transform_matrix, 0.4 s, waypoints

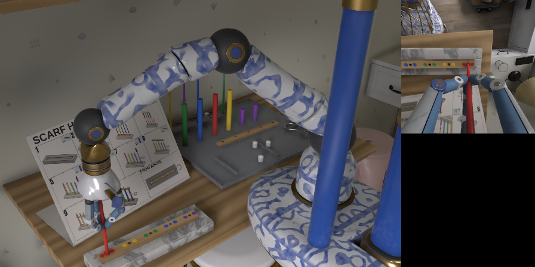R 258 521 136, 0 1 -100, 50 86 1, 2, tips 0 -9 146, 9 6 145, -7 3 145. Base. Camera -532 822 834, 70 -51 -49, -59 -81 0
matrix: -0.864 0.504 0.000 0.258 0.504 0.864 0.012 0.521 0.006 0.010 -1.000 0.136; gripper: 0.002; thumb: 0.000 -0.009 0.146; index: 0.009 0.006 0.145; middle: -0.007 0.003 0.145
base: 0.000 0.000 0.000

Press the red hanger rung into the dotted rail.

matrix: -0.864 0.504 -0.004 0.257 0.504 0.864 0.004 0.521 0.006 0.001 -1.000 0.132; gripper: 0.004; thumb: 0.000 -0.010 0.146; index: 0.010 0.007 0.146; middle: -0.008 0.003 0.145
